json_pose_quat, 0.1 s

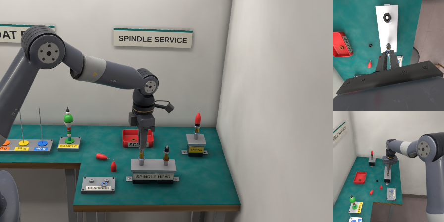R 583 80 153, 0 0 -100, -5 -100 0, 12. Base. Camera 186 -1042 921, 34 81 -48, 93 -36 6
{"arm": {"position": [0.583, 0.080, 0.153], "rotation": [0.000, 1.000, -0.027, -0.002], "gripper": 0.012}, "base": [0.000, 0.000, 0.000]}

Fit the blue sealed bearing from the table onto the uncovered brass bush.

{"arm": {"position": [0.583, 0.080, 0.144], "rotation": [0.000, 1.000, -0.026, -0.003]}}
